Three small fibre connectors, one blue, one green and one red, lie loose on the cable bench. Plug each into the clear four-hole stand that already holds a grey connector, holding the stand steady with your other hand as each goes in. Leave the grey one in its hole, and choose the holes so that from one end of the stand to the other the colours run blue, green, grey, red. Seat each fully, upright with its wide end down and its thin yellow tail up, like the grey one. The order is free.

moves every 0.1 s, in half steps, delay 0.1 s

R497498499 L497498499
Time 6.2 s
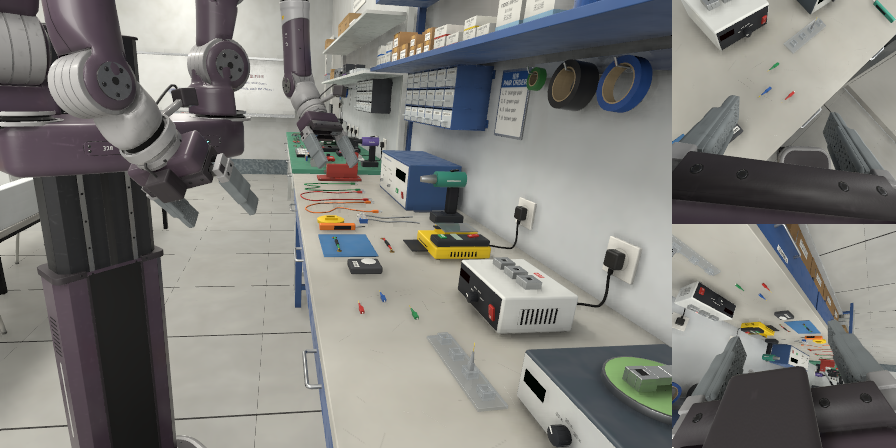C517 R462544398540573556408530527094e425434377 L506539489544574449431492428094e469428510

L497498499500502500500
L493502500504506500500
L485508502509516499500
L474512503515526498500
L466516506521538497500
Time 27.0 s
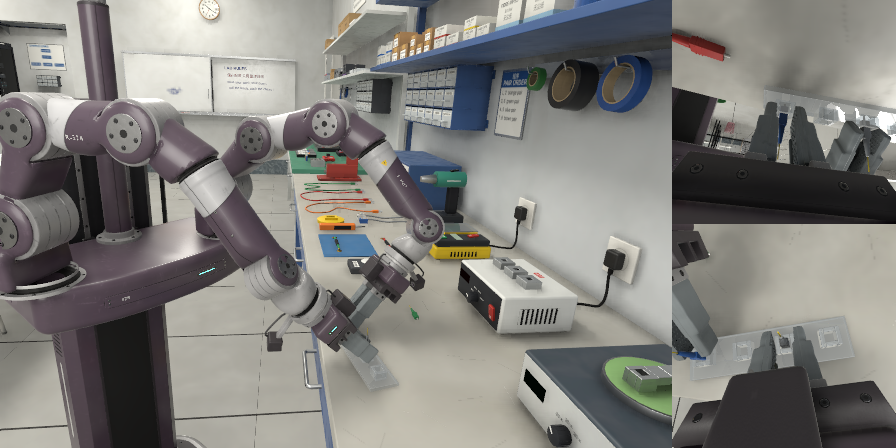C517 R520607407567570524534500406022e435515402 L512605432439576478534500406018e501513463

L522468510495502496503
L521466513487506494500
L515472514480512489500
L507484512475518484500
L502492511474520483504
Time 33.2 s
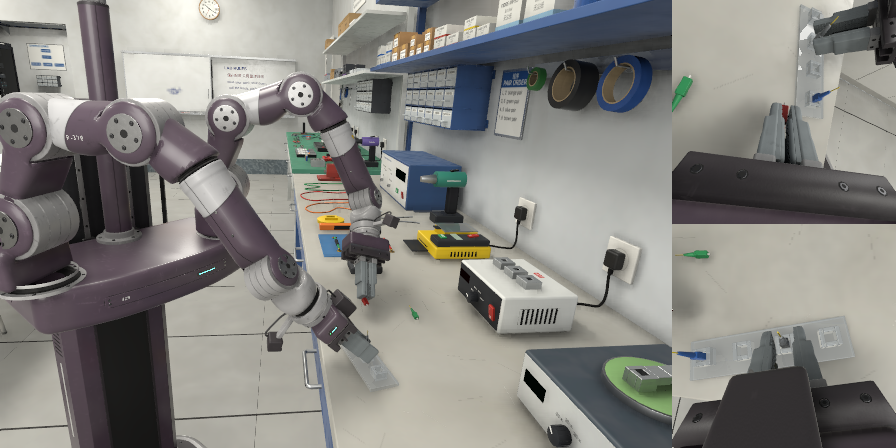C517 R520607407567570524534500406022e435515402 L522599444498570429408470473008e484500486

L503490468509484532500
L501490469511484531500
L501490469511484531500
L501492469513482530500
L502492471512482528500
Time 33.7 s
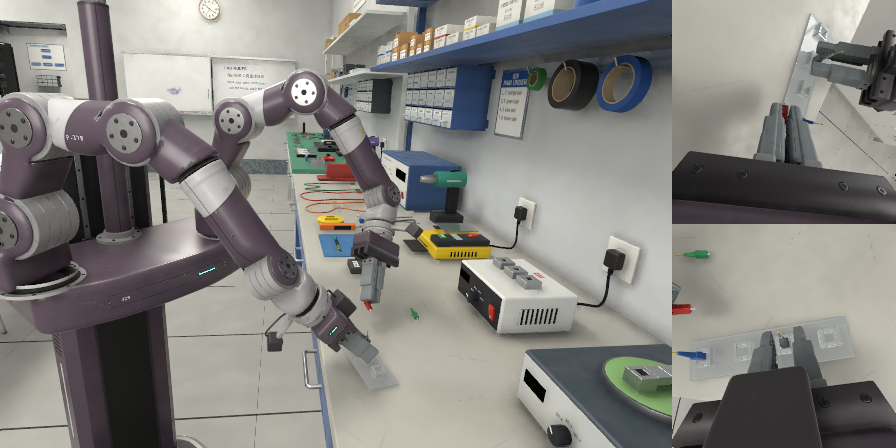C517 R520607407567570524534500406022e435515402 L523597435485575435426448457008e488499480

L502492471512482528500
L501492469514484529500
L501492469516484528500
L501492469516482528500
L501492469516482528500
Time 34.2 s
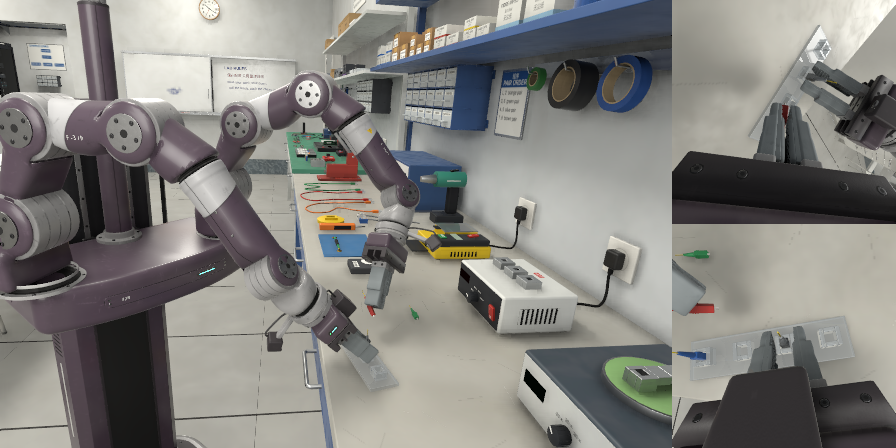C517 R520607407567570524534500406022e435515402 L524596428474578443450439439008e491500474

L502494471518482527500
L502494471519482526500
L501494469519482526500
L501494469519482526500
L501494469521482525500
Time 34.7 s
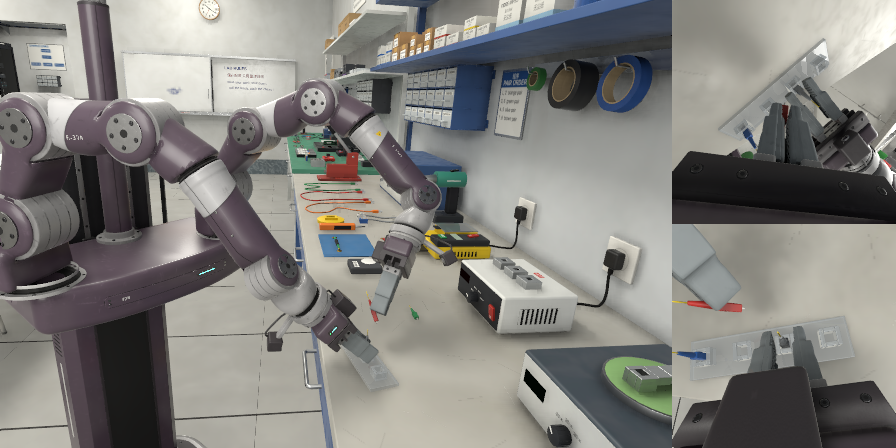C517 R520607407567570524534500406022e435515402 L525594420462579453477442422008e495504467

L502494471522482522500
L501496469522480522500
L501496469522480522500
L502496471522482522500
L502496471524482521500
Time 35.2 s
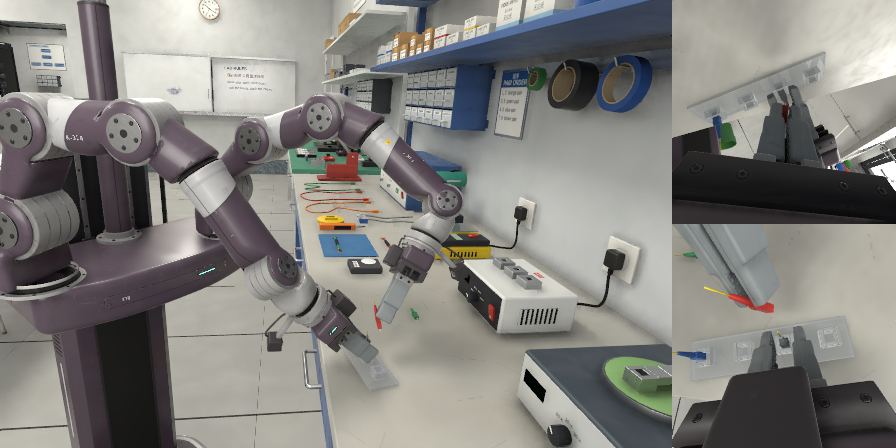C517 R520607407567570524534500406022e435515402 L526593412452579463503459409008e499510459

L501496469525482520500
L503496468524480518500
L503498468524480518500
L502500471524480518500
L501504469525482516500
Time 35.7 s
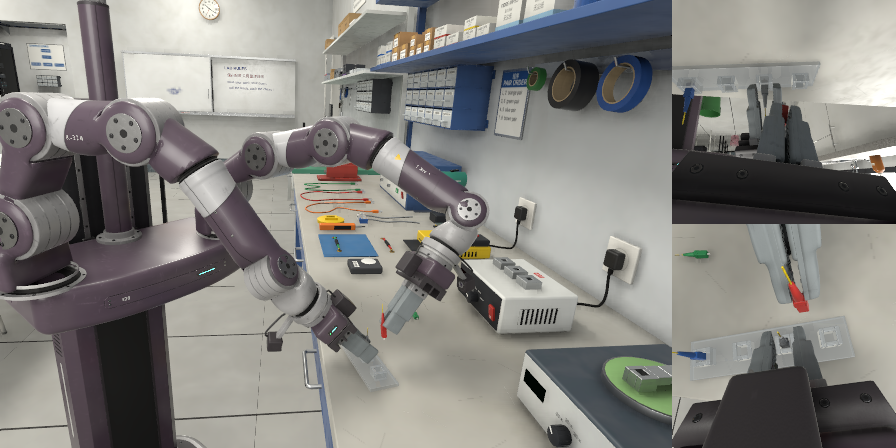C517 R520607407567570524534500406022e435515402 L527593404443577473524484404008e504521452

L494514469520486511500
L486526471512490509500
L485530478505494504500
L487528485
L491516492
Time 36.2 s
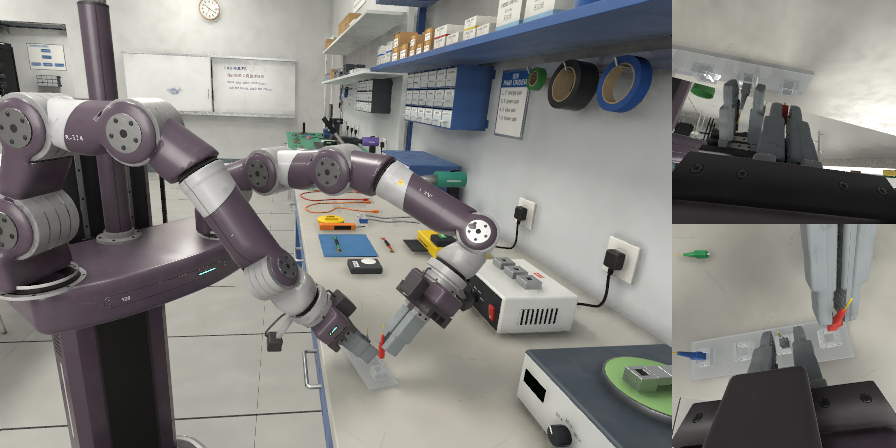C517 R520607407567570524534500406022e435515402 L525599397439576478534500406008e506533445

hold
L497498499
hold
L498500501
L499504503
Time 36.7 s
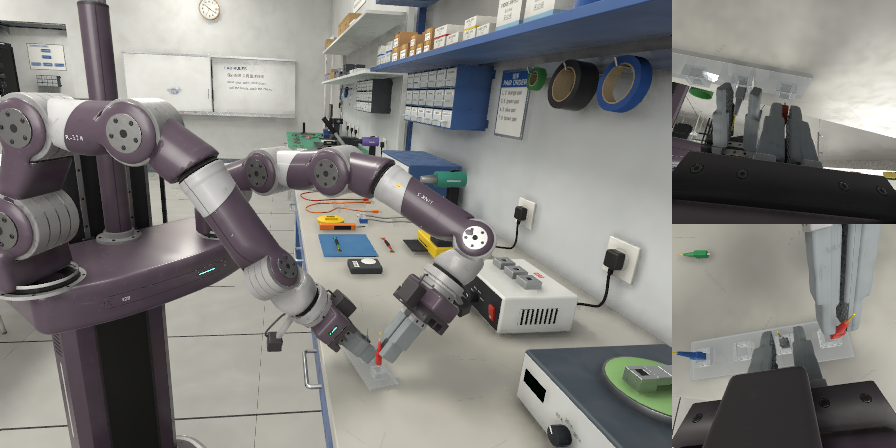C517 R520607407567570524534500406022e435515402 L524600396439576477534499406008e505533445

L499508503
L499510503
L498512501
L498512501
L497514499
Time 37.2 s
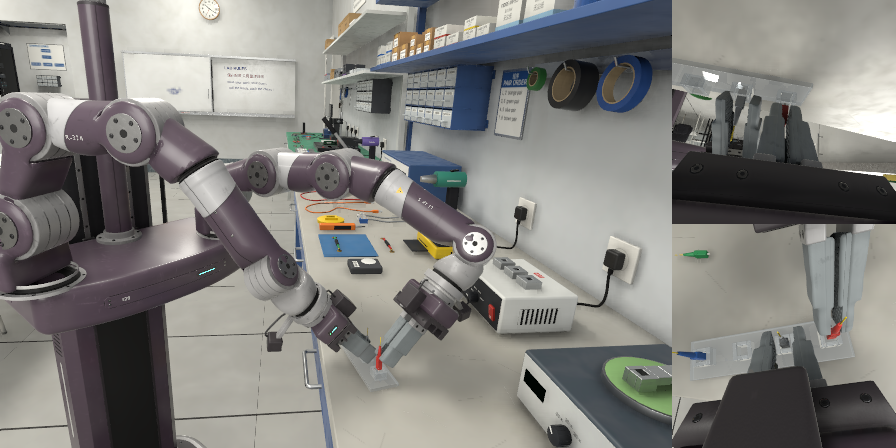C517 R520607407567570524534500406022e435515402 L525603397439576477534499406008e506535445

L498512501
L498510501
hold
L497502499
L497502499502500499500
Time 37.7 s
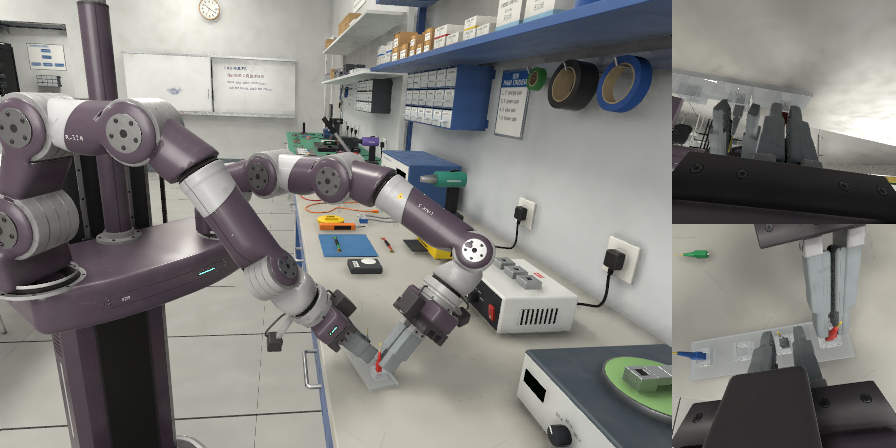C517 R520607407567570524534500406022e435515402 L525605397439576477534499406008e506537445

hold
L497502499500500500515
L497502499500500500510
hold
hold
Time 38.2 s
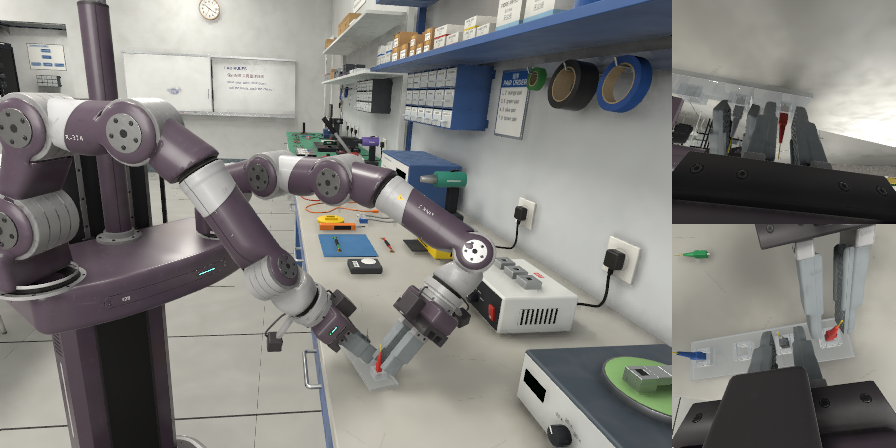C517 R520607407567570524534500406022e435515402 L525606397439576478534500406018e506537444

L498498501
L509484504
L522470510499500498503
L524466518493504495500
L523470524486510492500
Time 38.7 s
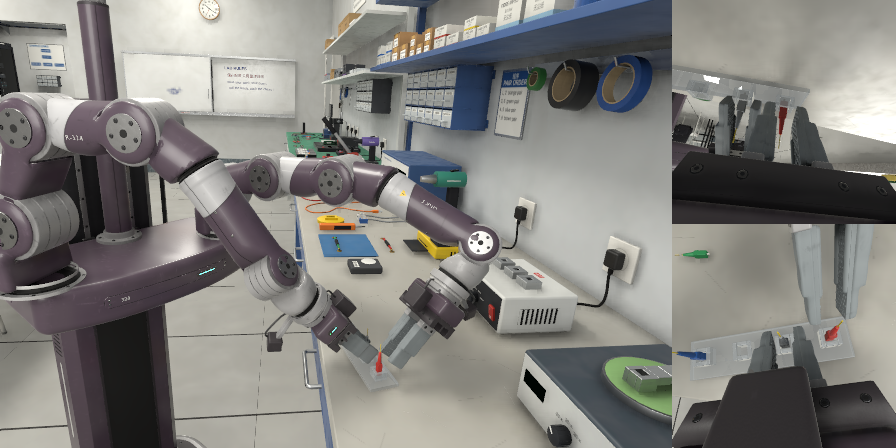C517 R520607407567570524534500406022e435515402 L528602398439576477533499406021e507538445

L519478528479516487500
L511488531474520483504
L509492532473520481500
L508494530475520480500
L510496529475518480500
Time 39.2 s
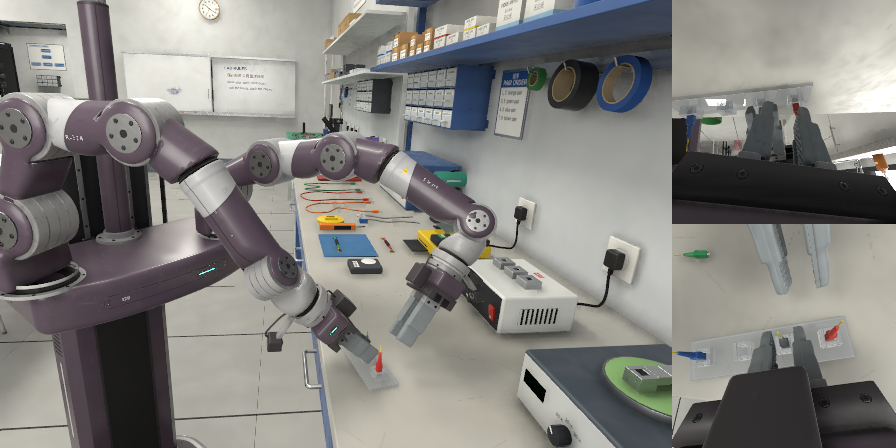C517 R520607407567570524534500406022e435515402 L533598406446578469517474405025e507527452

L510496529475518480504
L509496532475520477500
L508496530477520476500
L510496529477518476500
L510498529477518476503
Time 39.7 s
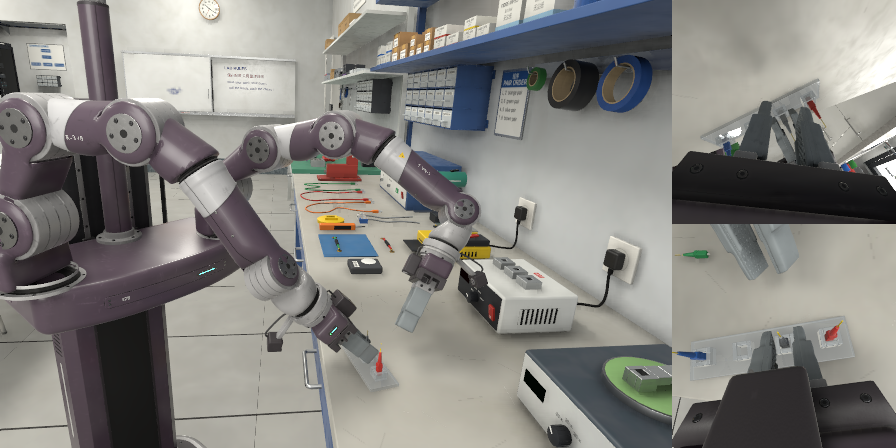C517 R520607407567570524534500406022e435515402 L535598414456579458493450413029e505518460

L508498530479518475500
L508498530481518474500
L510498529480518473500
L510498529480518473504
L510500529482518473500
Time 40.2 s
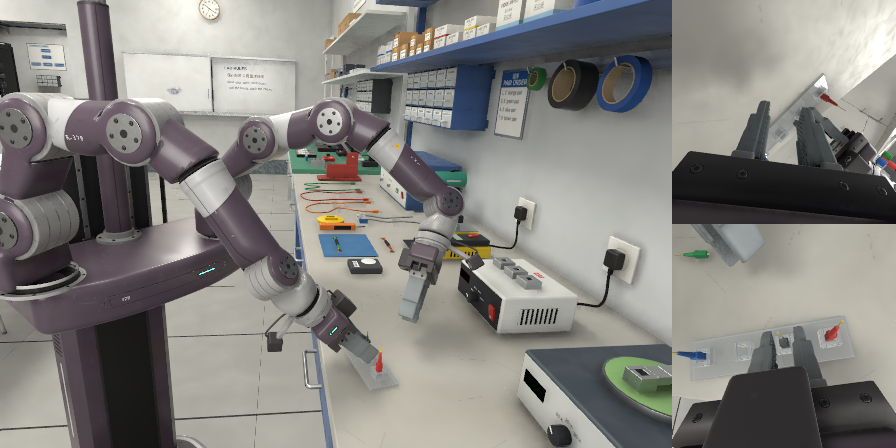C517 R520607407567570524534500406022e435515402 L538598421468579448466439429036e503512467

L510500529484518472500
L510498529483518471500
L507500528483518471500
L507500528485518470500
L508500530486516469503
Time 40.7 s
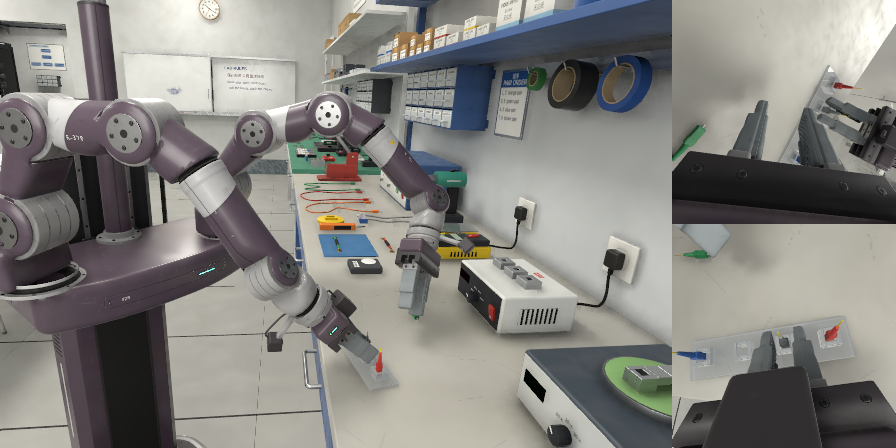C517 R520607407567570524534500406022e435515402 L541598429479576439439441447036e501509474

L510500529486516469500
L510500529487518470500
L508500530488518468500
L508502530490516467500
L508502530491516468500
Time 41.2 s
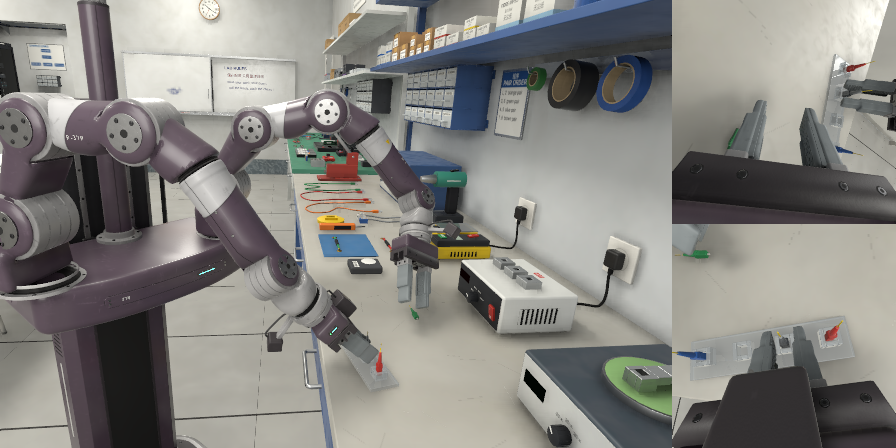C517 R520607407567570524534500406022e435515402 L544598437492572432417458465039e499508481

L508502530491516468500
L510502529492516466500
L510504529493516465500
R497504502 L508504530494516466500
L507504528495514471500
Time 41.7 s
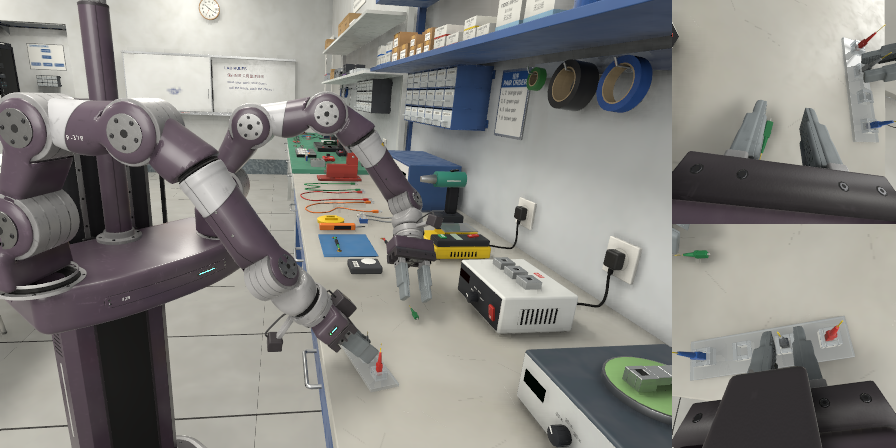C517 R520607407567570524534500406022e435515402 L548600445504567426403484480039e498509487

L506504522496510477500
L502502515497508483500
L500500507499504491500
hold
hold
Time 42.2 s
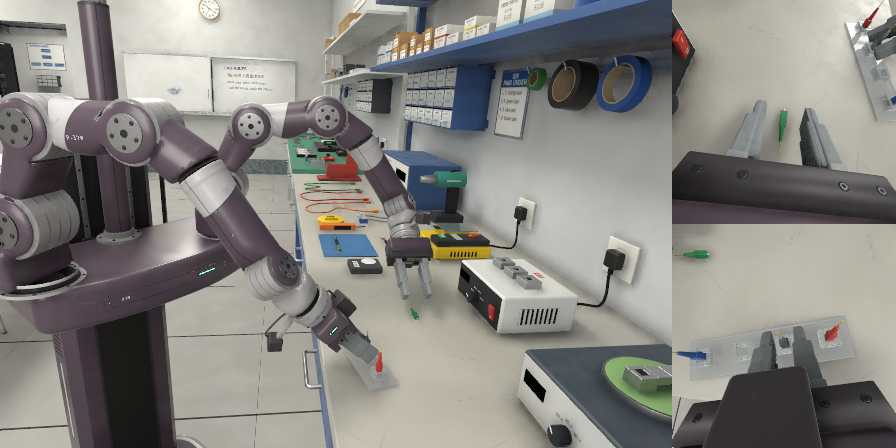C517 R520607407567570524534500406022e435515402 L549601450509564424401500488039e498511491

L496512493500500500488
L494524490500502500484
L495526491
L495522496
L495520499
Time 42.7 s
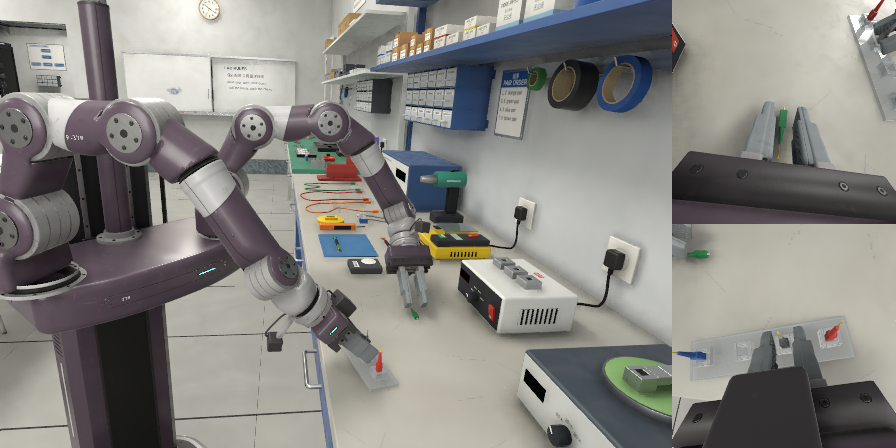C517 R520607407567570524534500406022e435515402 L549605448509564424401500489023e499514490

L497516499
hold
hold
L497498499500500500477
hold
